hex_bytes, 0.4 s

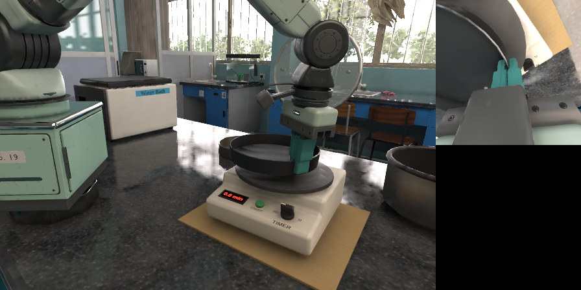R 160 200 495, -4 100 7, 39 8 -92, 5. Camera 355, 0 31 95, 100 -1 0

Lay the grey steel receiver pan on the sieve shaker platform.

8A58A88ED800800800FFF
